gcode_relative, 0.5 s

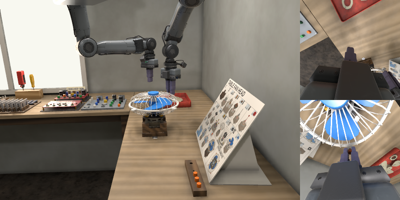R 409 -3 178, 0 0 -100, -25 97 0, 12. L 429 240 207, 0 -1 -100, 40 -92 0, 0. Base. Camera -293 -1018 473, 48 84 -26, 86 -50 -4

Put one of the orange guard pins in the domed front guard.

T1 G91 G1 X0.3 Y-0.1 Z-6.5 A0.0 B0.0 C0.0 S0.0
